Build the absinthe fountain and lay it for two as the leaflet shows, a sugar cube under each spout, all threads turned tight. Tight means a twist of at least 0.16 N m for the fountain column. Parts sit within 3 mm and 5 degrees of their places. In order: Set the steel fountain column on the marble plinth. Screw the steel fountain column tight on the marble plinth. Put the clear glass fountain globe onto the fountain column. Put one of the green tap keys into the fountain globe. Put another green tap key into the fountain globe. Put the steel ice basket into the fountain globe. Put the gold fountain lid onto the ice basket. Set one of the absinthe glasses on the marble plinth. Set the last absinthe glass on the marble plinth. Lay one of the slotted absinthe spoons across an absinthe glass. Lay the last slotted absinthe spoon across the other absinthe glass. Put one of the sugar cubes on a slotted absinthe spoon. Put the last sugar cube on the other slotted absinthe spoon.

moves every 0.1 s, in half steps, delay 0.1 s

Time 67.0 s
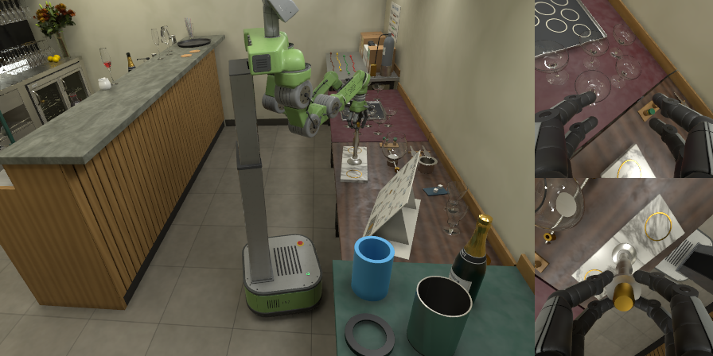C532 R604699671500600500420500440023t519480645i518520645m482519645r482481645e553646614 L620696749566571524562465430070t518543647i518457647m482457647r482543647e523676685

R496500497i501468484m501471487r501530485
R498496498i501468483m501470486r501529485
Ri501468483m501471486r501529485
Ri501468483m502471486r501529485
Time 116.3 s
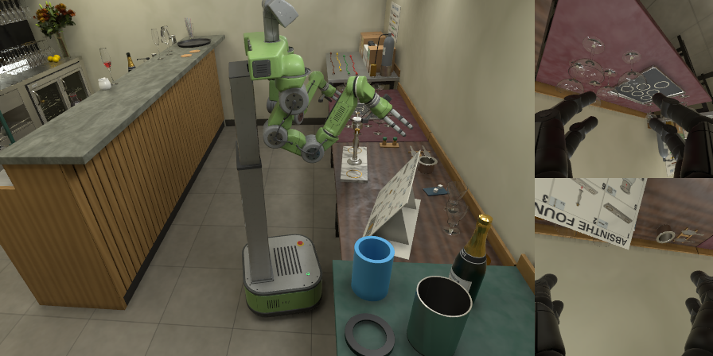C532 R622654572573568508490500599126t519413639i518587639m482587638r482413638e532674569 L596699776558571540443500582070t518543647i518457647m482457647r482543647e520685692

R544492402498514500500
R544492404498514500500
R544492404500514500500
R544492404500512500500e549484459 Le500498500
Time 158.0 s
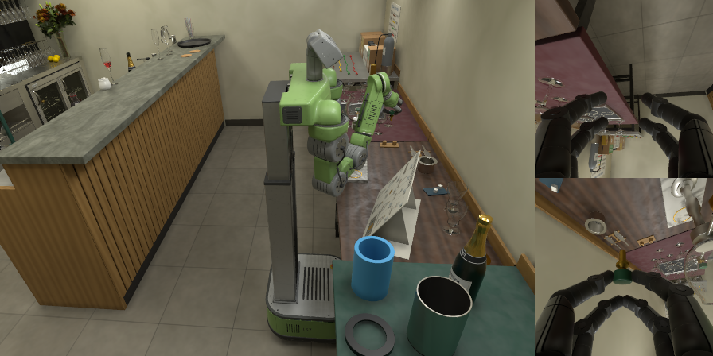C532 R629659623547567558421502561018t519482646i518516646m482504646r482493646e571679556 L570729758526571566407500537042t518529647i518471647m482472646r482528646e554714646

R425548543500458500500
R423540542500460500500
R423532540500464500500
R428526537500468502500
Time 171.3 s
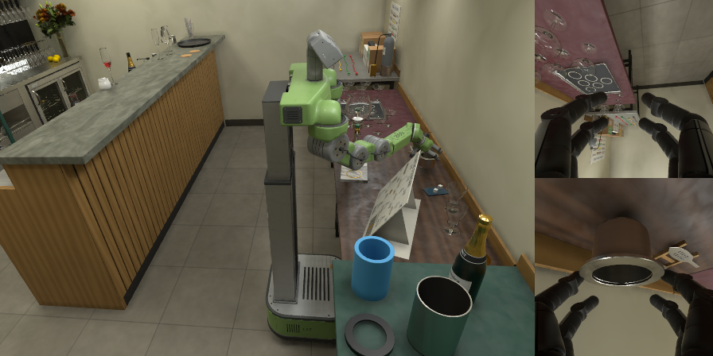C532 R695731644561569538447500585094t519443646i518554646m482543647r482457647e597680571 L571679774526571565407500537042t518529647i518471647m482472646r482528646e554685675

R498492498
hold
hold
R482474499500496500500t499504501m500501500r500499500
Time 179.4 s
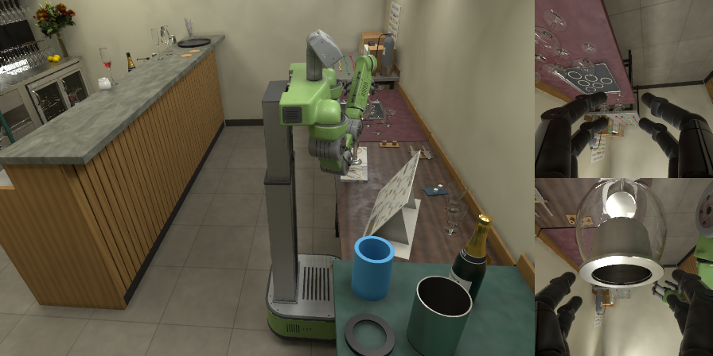C532 R604651673510570571401500514120t518432647i518568647m482566647r482434647e571661579 L571678774526571566407500537042t518529647i518471647m482472646r482528646e554685675

hold
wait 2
R498484476
R501470452500502500500t500503500i500497500m500498500r500502500
R511466429498508500500t500509500i500492500m500493500r500507500e506490475
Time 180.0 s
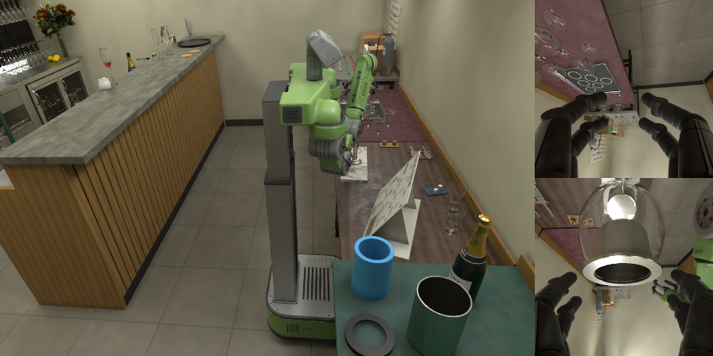C532 R604649670510570571401500514117t518433646i518567647m482566647r482434647e571660578 L571679775526571565407500537042t518529647i518471647m482472646r482528646e554685675

R524472414494512500500t500512500i500488500m500489500r500511500e508490471
R536482409492516503500i500489500m500490499r500510499e512492465
R546492409492518503500t500506500i500488500m500490499r500510499
R552504408490520503500t500504500i500488500m500489500r500511500
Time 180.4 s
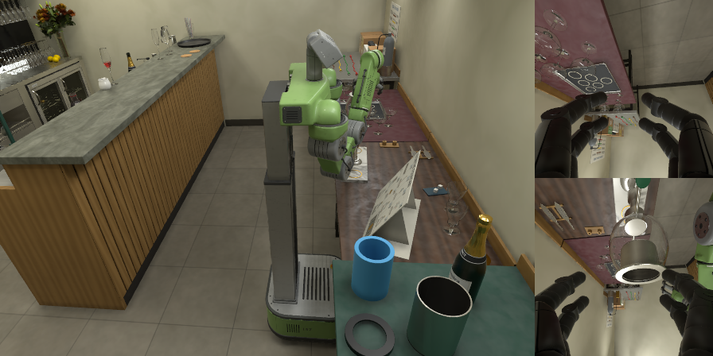C532 R610644652517572567403500524093t518445647i518555647m482555647r482445647e572659571 L571678774526571565407500537042t518529647i518471647m482472646r482528646e554685675

R556510410490522503500t500505500i500488500m500488500r500512500
R558514414490522503500t500506500i500488500m500488500r500512500
R556518416490524505500t500508500i500488500m500488500r500512500
R554524414490526505500t500508500i500488500m500488500r500512500e514510473 Le500498502
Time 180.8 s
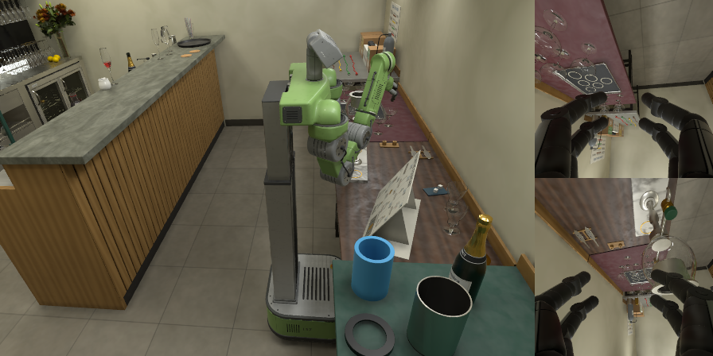C532 R623646633525576560408500539072t518452647i518540647m482541646r482459646e575659562 L571678774526571565407500537042t518529647i518471647m482472646r482528646e554685675

R550530414490530505500t500509500i500495500m500490500r500510500e512520475 Le500496502
R542536415492534505500t500509500i500495500m500495500r500505500
R534540413494536502500t500512500i500496500m500496500r500504500
R524548414494540502500t500502500i500495499m500496499r500504499
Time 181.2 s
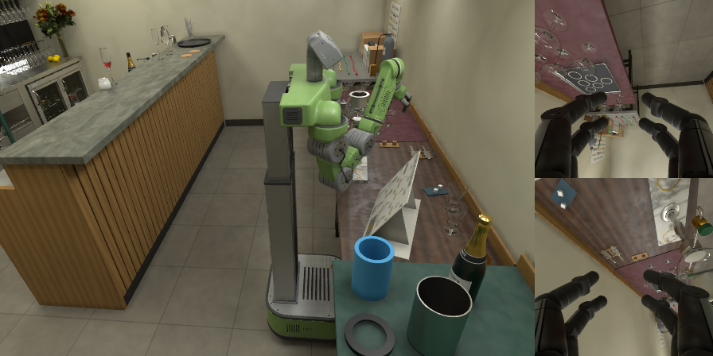C532 R633653615535580549419499559052t518463647i518532647m482531647r482469647e577663555 L571679774526571565407500537042t518529647i518471647m482472646r482528646e554684675

R516554415496544502500t500505499i500488498m500488498r500512498e487520483 Le500508506
R508560415496548502500t500504500i500499500m500499500r500501500
R498564420498550500500t500506499i500495499m500496499r500504499
R491568426498548500500t500502500i500505501m500505501r500495501
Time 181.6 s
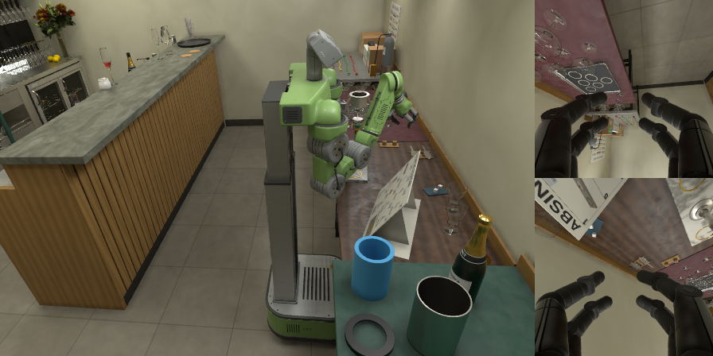C532 R637665597547582533443500582038t518470646i518525646m482525646r482475646e572673547 L571678774526571566407500537042t518529647i518471647m482472646r482528646e554685676

R485562435500546500500r500496501
R484554447500540500500
R485544461498532500500
R490526479498518500500
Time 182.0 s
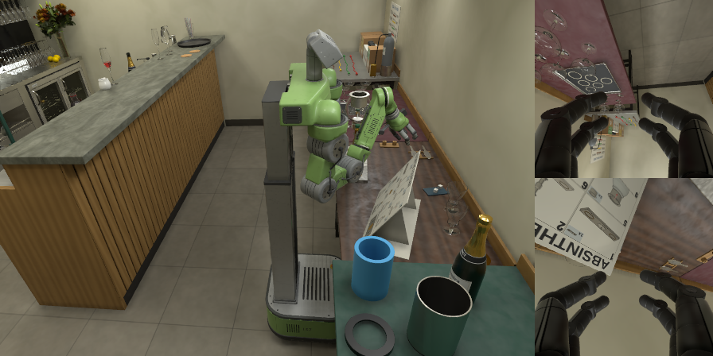C532 R635678583555582517471500596041t518471646i518528647m482528646r482472647e564685542 L571678774526571565407500537042t518529647i518471647m482472646r482528646e554685676

hold
hold
hold
hold
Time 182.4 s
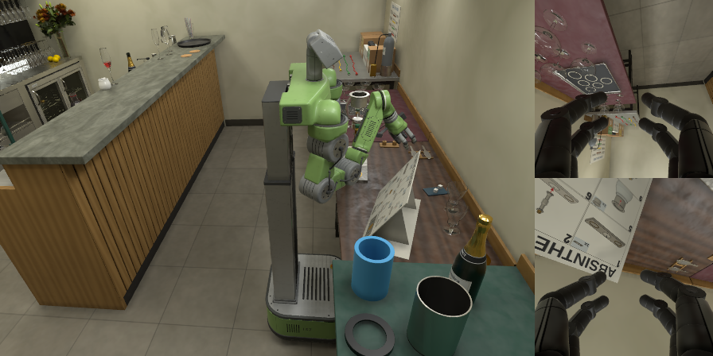C532 R635680582556582514476500597041t518471646i518528647m482528646r482471647e561687540 L571679774526571565407500537042t518529647i518471647m482472646r482528646e554685676

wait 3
R500500500
hold
R498500498
hold
R498496498 L498494496
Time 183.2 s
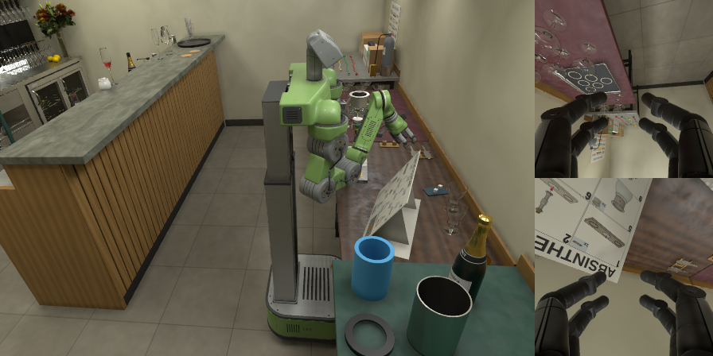C532 R635680582556582514476500597041t518471646i518528647m482528646r482471647e561687541 L571679774526571565407500537042t518529647i518471647m482472646r482528646e554685676

R498490498 L498488498
R498480498e515494513 L500478498e502482500
R500474498e515488513 L500472498e502476500
R500474498e506480506 L500472498e502478502
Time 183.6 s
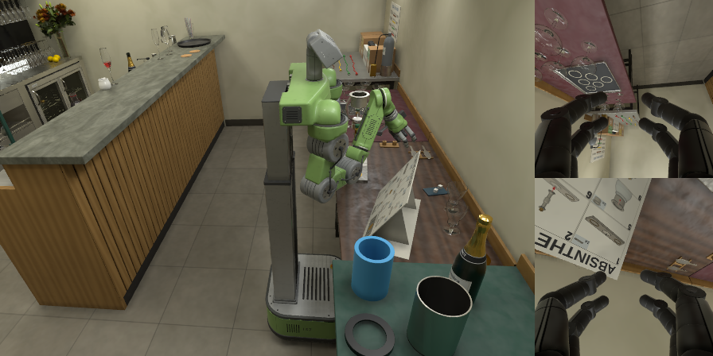C532 R634677582556582514476500597041t518471646i518528647m482528646r482471647e563687542 L571675774526571566407500537042t518529647i518471647m482472646r482528646e554683676

R498478496e500478500 L498476498e502482502
R498480496e500480500 L498478498e502482500
R498480498e502480502 L498478498e502482500
R498482498e502482502 L498480498e502482500
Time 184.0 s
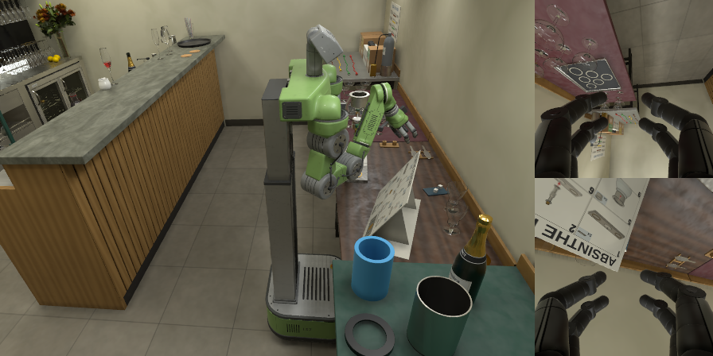C532 R635672582556582514476500597041t518471646i518528647m482528646r482471647e563682542 L571671774526571566407500537042t518529647i518471647m482472646r482528646e554679676

R500482498e500482502 L498482498e502484500
R500482498e500480500 L498480498e502484500
R498482498e500480502 L498480498e502482500
R498480498e500482502 L498478496e502482498
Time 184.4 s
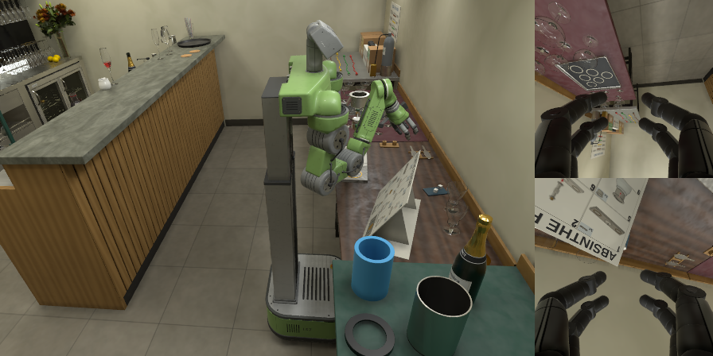C532 R635669582556582514476500597041t518471646i518528647m482528646r482471647e563678542 L571667774526571566407500537042t518529647i518471647m482472646r482528646e554675676

R498480498e502480502 L498480496e502482500
R498480498e502480502 L500478498e502482500
R498480498e500480502 L500478498e502480500
R500478498e500478502 L498476498e502480500
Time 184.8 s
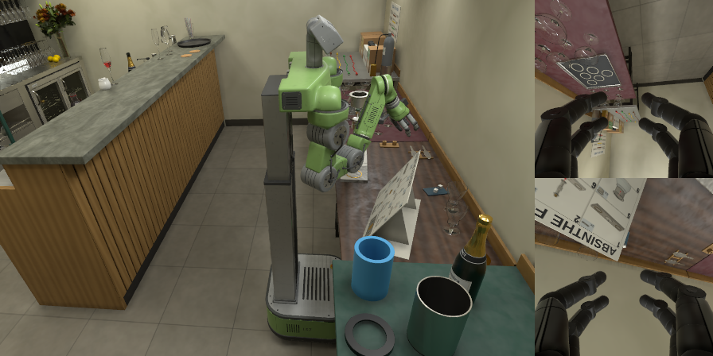C532 R634664582556582514476500597041t518471646i518528647m482528646r482471647e563674542 L571663774526571566407500537042t518529647i518471647m482472646r482528646e554671676

R500478498e500478502 L498478498e502480500
R498478496e500478502 L498476498e502480500
R498482496e500482502 L500480498e502482500
R498480498e502482502 L498480498e502482500
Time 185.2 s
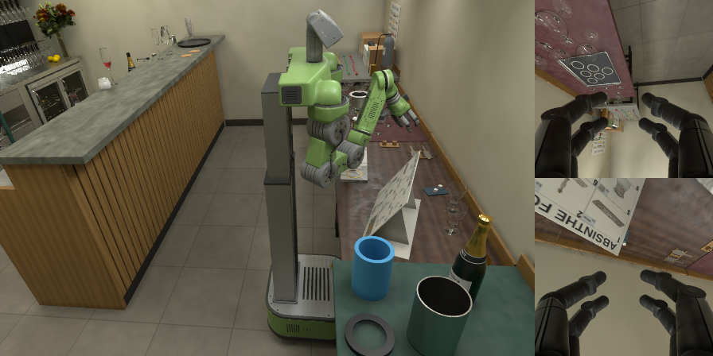C532 R635660582556582514476500597041t518471646i518528647m482528646r482471647e563669542 L571658774526571566407500537042t518529647i518471647m482472646r482528646e554666676

R498482498e500482502 L498480498e502484500
R498484498e500482502 L498482498e502486500
R498484498e500484502 L498484498e502486500
R498480498e502482502 L498480498e502484500
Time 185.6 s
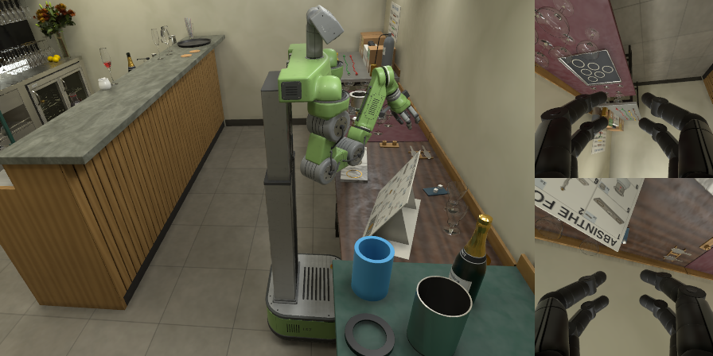C532 R635656582556582514476500597041t518471646i518528647m482528646r482471647e563666542 L571655774526571566407500537042t518529647i518471647m482472646r482528646e554662676

R500482498e502482502 L500480496e502484500
R500484498e500484500 L500482496e502484500
R498482496e500482502 L498480498e502482500
R498480496e500482502 L498480498e502482500
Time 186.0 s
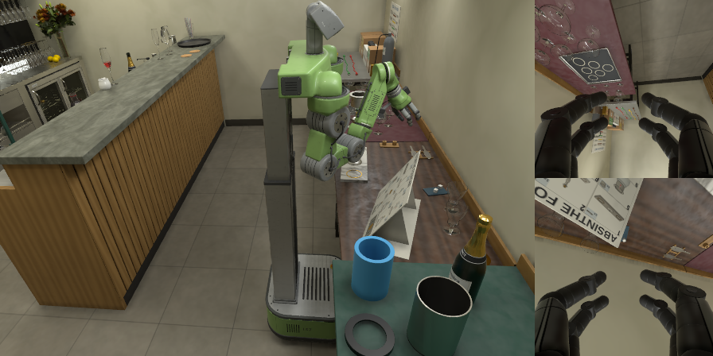C532 R635653582556582514476500597041t518471646i518528647m482528646r482471647e563662542 L571651774526571566407500537042t518529647i518471647m482472646r482528646e554659676

R498482498e500482502 L498482498e502484500
R498482498e500482502 L498480498e502484500
R498482498e500482502 L498480498e502484500
R498480498e502480502 L498478498e502484500
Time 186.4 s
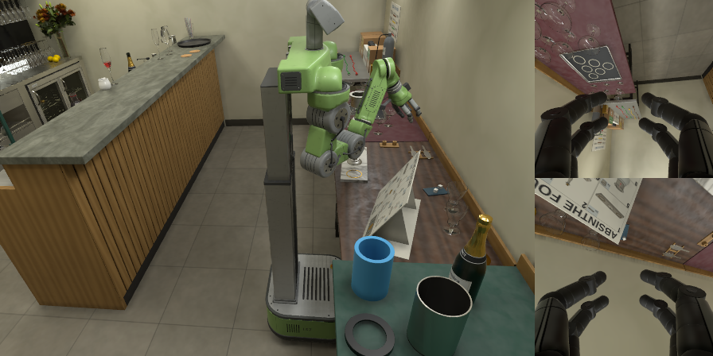C532 R635649582556582514476500597041t518471646i518528647m482528646r482471647e563658542 L571647774526571566407500537042t518529647i518471647m482472646r482528646e554655676

R498482498e500482502 L498482498e502484500
R500482498e502482502 L500480498e502484500
R500484498e502484502 L500482496e502484500
R498484496e500484502 L498482496e502486500
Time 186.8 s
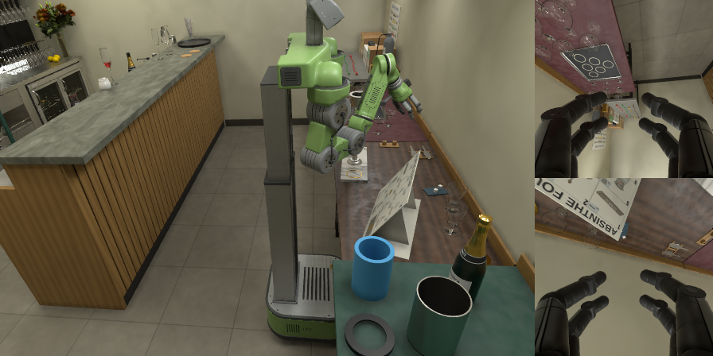C532 R635645582556582514476500597041t518471646i518528647m482528646r482471647e563655542 L571643774526571566407500537042t518529647i518471647m482472646r482528646e554651676

R498484496e500486500 L498484498e502486500
R498482498e500482502 L498482498e502484502
R498484498e500484502 L498482498e502484500
R498482498e500484502 L498480498e502484500
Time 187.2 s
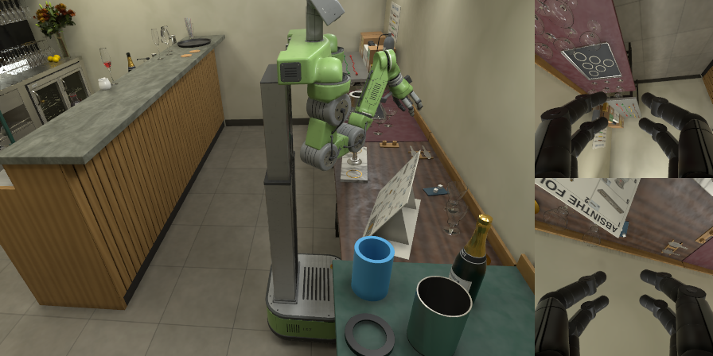C532 R635641582556582514476500597041t518471646i518528647m482528646r482471647e563651542 L571640774526571566407500537042t518529647i518471647m482472646r482528646e554648676

R498484498e500484502 L498482498e502486500
R498484498e500484502 L498482498e502486500
R498486498e500486502 L498486496e502488500
R500486496e502486502 L500486496e502488500
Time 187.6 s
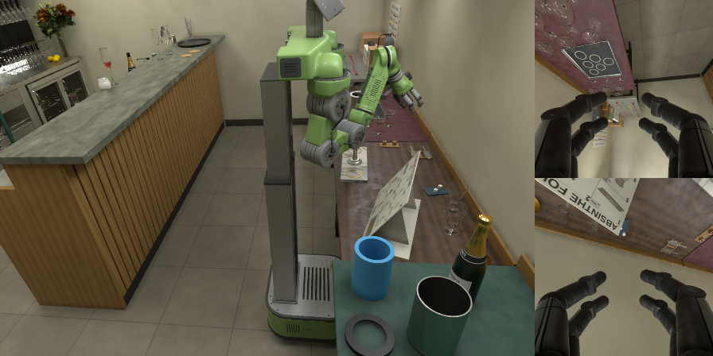C532 R634638582556582514476500597041t518471646i518528647m482528646r482471647e563648542 L571637774526571566407500537042t518529647i518471647m482472646r482528646e554644676

R500486496e502486502 L500484498e502488500
R498486498e500486502 L498484498e502486500
R498486498e500486502 L498484498e502488500
R498486498e500486502 L498484498e502488500
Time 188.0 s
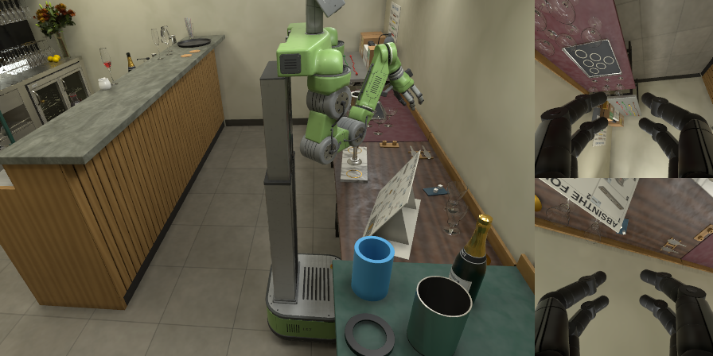C532 R635635582556582514476500597041t518471646i518528647m482528646r482471647e563645542 L571634774526571566407500537042t518529647i518471647m482472646r482528646e554641676

R498484498e502484502 L498484498e502486500
R498484498e500484502 L498482498e502486500
R498486496e500486502 L498484496e502488500
R498488496e500488502 L498486496e502490500
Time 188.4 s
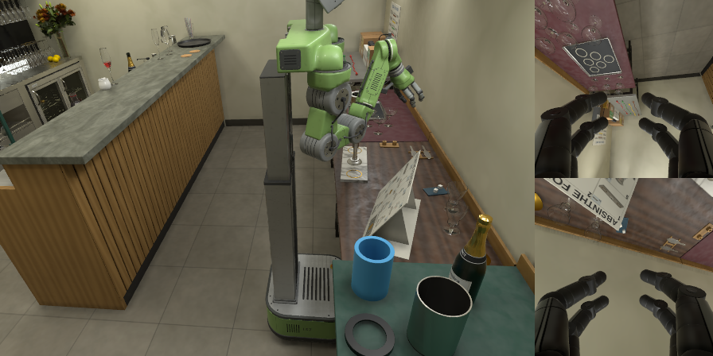C532 R635632582556582514476500597041t518471646i518528647m482528646r482471647e563642542 L571631774526571566407500537042t518529647i518471647m482472646r482528646e554638676

R498488498e502488502 L498488498e502490500
R498488498e502488502 L498486498e502490500
R498488498e502488502 L500486498e502490500
R500488498e500488502 L500486498e502490500
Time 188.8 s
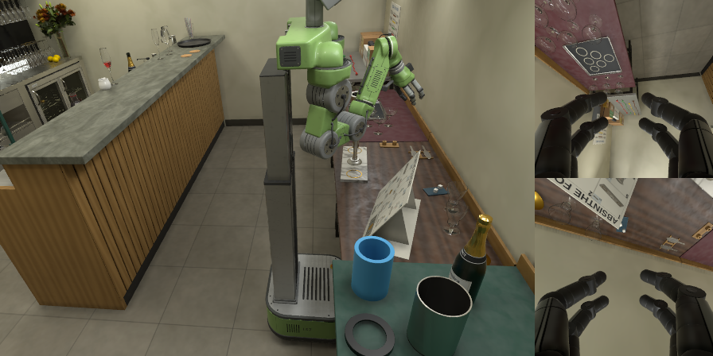C532 R634630582556582514476500597041t518471646i518528647m482528646r482471647e563640542 L571628774526571566407500537042t518529647i518471647m482472646r482528646e554636676

R500488496e500488500 L498488498e502490500
R498492496e500492500 Le502494498
hold
R498500498e500500502 Le500500498
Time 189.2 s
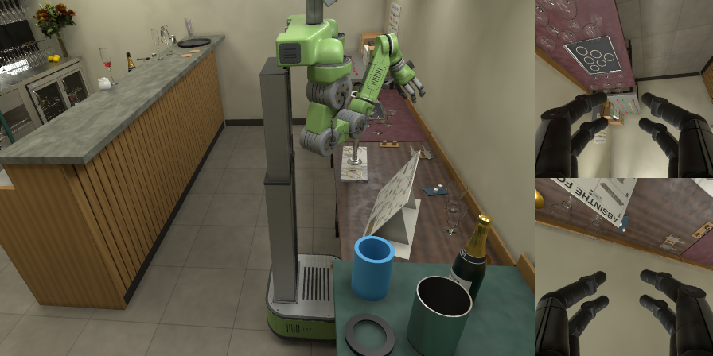C532 R635628582556582514476500597041t518471646i518528647m482528646r482471647e563637542 L571627774526571566407500536042t518529647i518471647m482472646r482528646e554634676

hold
hold
R506514475500504502500e506510496 Le500498502
R517530451500508506500
R523542432499512508500
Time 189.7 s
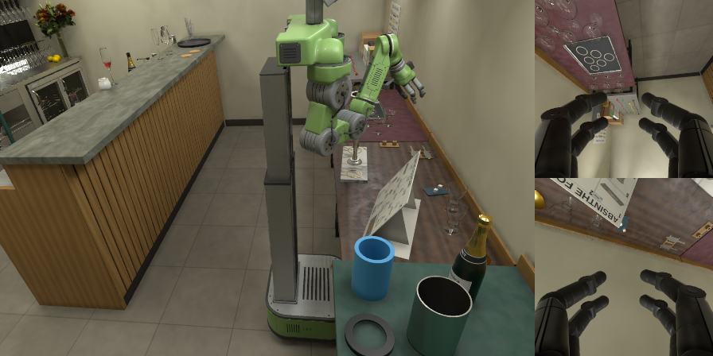C532 R635629580556582513477500597041t518471646i518529647m482528646r482471647e563638541 L571627775526571566407500537042t518529647i518471647m482472646r482528646e554634676

R527548424499514508500
R530556418499516508500
R530558416499518508500
R530560418498518506500
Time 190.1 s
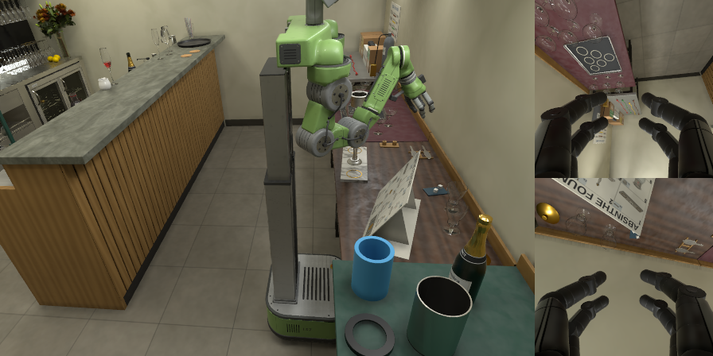C532 R641640565551586507486499599041t518471646i518529647m482528646r482471647e564644535 L571627774526571565407500537042t518529647i518471647m482472646r482528646e554633676

R530560420498520506500
R528562420498520506500
R528564420500520506500
R528564420500520506500
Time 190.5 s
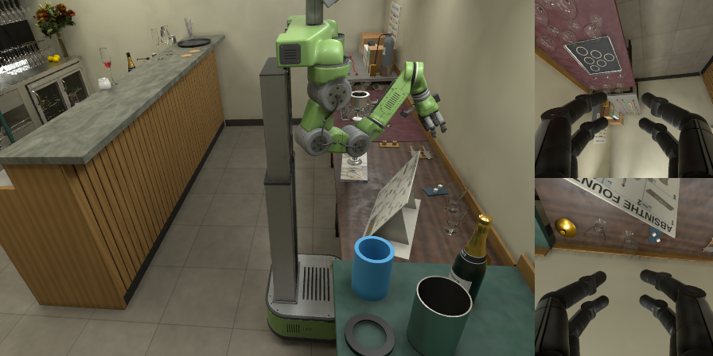C532 R648654547547588500501500600041t518471646i518529647m482528646r482471647e564650530 L571627775526571565407500537042t518529647i518471647m482472646r482528646e554633676

R528566420500522504500
R527568424500522504500
R527570426500524502500
R527572428500524502500
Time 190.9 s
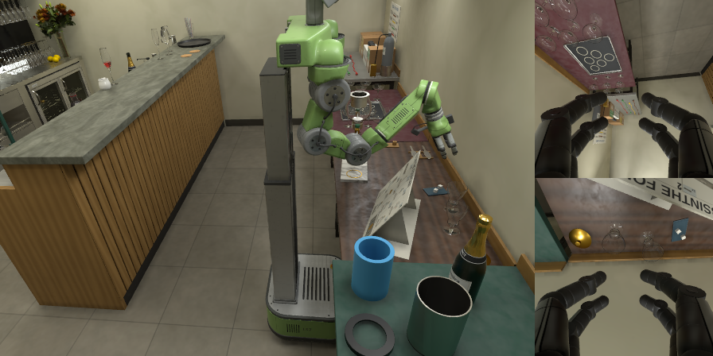C532 R654668531543590494516499599041t518471646i518529647m482528646r482471647e565656525 L571627774526571565407500537042t518529647i518471647m482472646r482528646e554633676

R525572428498524502500
R525574428498526500500
R525576432500526500500
R523578434500528500500
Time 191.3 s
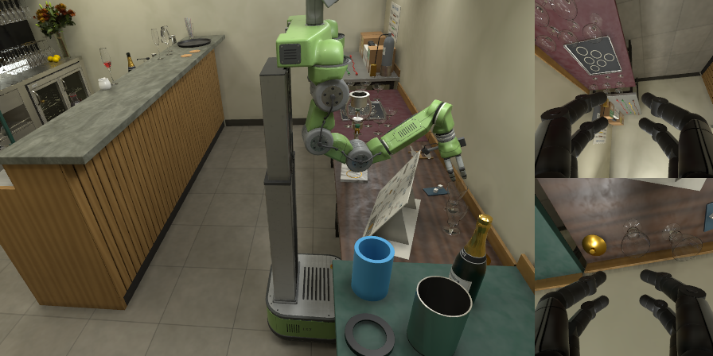C532 R661684515539591486534500594041t518471646i518529647m482528646r482471647e567661522 L571627774526571565407500537042t518529647i518471647m482472646r482528646e554633676

R523578434500528498500
R524580438498528496500
R522582440498530496500
R522586442498532496500
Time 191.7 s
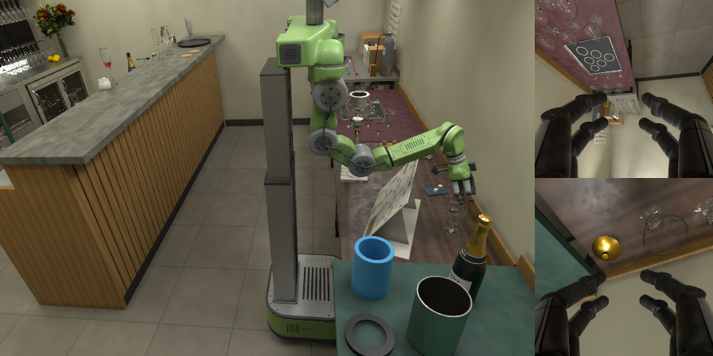C532 R666702501535591479552500585041t518471646i518529647m482528646r482471647e570664520 L571627774526571565407500537042t518529647i518471647m482472646r482528646e554633676

R520588444498532496500
R519584451496530494500
R517578457496528494500
R514566465496526496500
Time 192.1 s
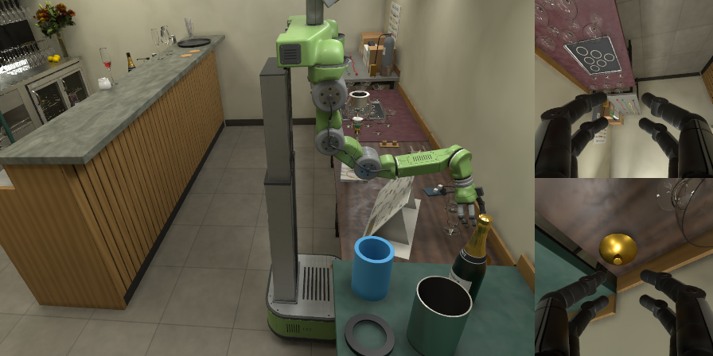C532 R671721489531590469571500571041t518471646i518529647m482528646r482471647e575666517 L571627774526571565407500537042t518529647i518471647m482472646r482528646e554633676

R510552473496520496500
R505528486498512496500
R500508496
hold
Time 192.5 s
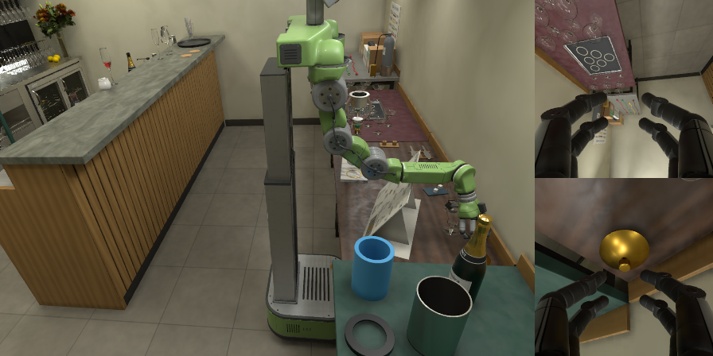C532 R673732482527589463580500560041t518471646i518529647m482528646r482471647e580666516 L571627774526571565407500537042t518529647i518471647m482472646r482528646e554633676

hold
hold
hold
R502494496500486500500
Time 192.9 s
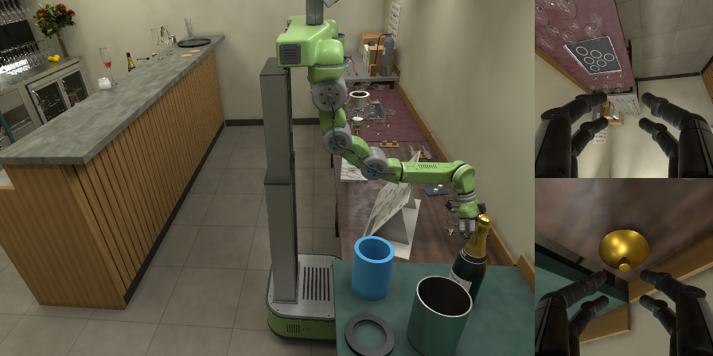C532 R673732483528588463580500559041t518471646i518529647m482528646r482471647e580666516 L571627774526571565407500537042t518529647i518471647m482472646r482528646e554633676

R501490490500468500500
R503486488500456500500
R505482488502450500500
R505480490502444500500
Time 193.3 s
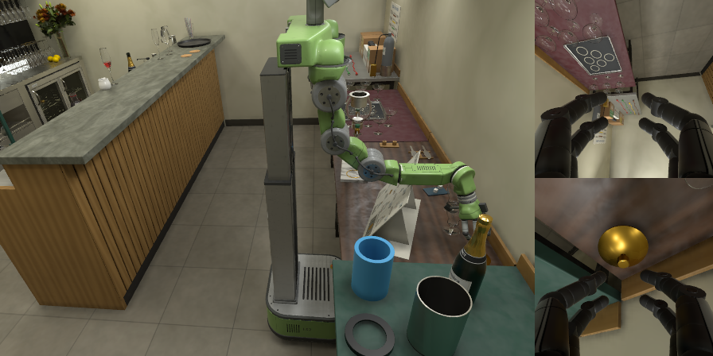C532 R674730481534589469567500574041t518471646i518529647m482528646r482471647e577667515 L571627774526571565407500537042t518529647i518471647m482472646r482528646e554633676

R503484490500440502500
R504488494500440502500
R502490496500440502500
R496500496500440502500
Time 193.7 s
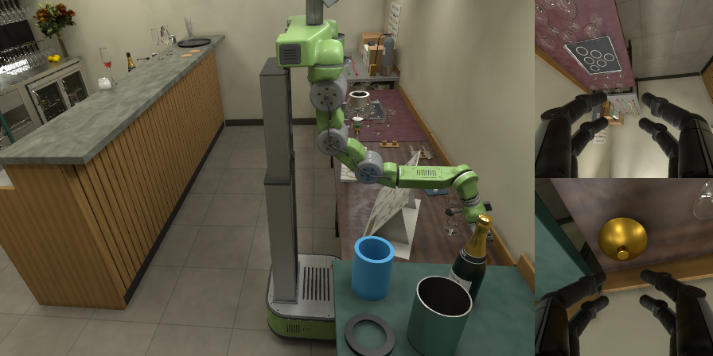C532 R676727480543589486530500595041t518471646i518529647m482528646r482471647e575667511 L571627774526571566407500537042t518529647i518471647m482472646r482528646e554633676

R492508495500440500500
R487514491502444498500
R487518489502448496500
R487518491500456496500
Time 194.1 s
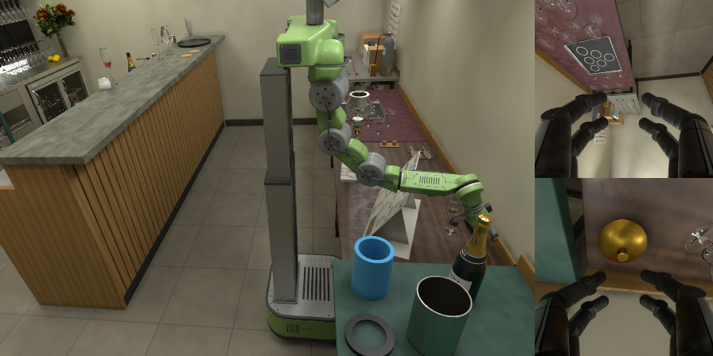C532 R675728480545589506488500599041t518471646i518529647m482528646r482471647e576666506 L571627774526571565407500537042t518529647i518471647m482472646r482528646e554633676

R489514493500466496500
R494506494502480498500 L498498498
R496502498
hold
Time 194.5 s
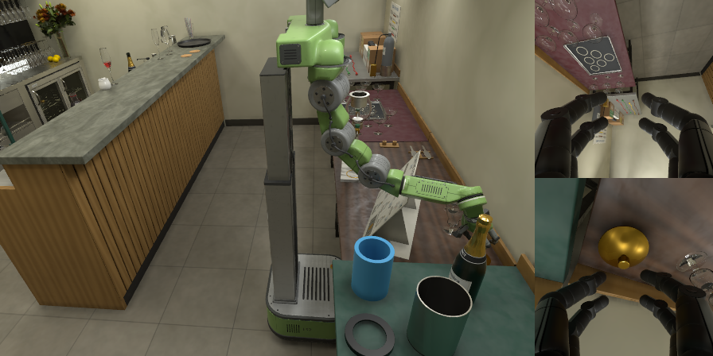C532 R673731479544588518463500593041t518471646i518529647m482528646r482471647e577665502 L571627774526571565407500537042t518529647i518471647m482472646r482528646e554633676

hold
R506514502497500508500
R516530505493500515500
R523540508493500517500
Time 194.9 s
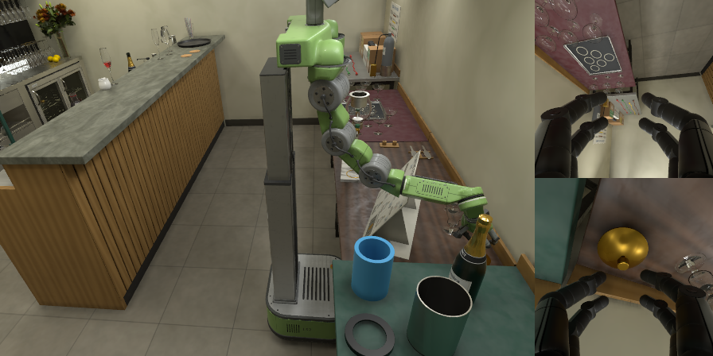C532 R673733479542589517462499593041t518471646i518529647m482528646r482471647e579665502 L571627774526571565407500537042t518529647i518471647m482472646r482528646e554633676

R521544509493502515500
R517540507495502508500
R510532503498500504500
R502518502
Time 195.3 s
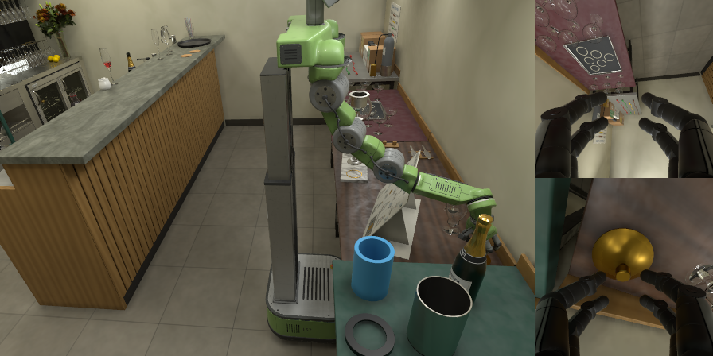C532 R678742481532594513463500593041t518471646i518529647m482528646r482471647e590659501 L571627774526571565407500537042t518529647i518471647m482472646r482528646e554633676

hold
hold
hold
R500498498
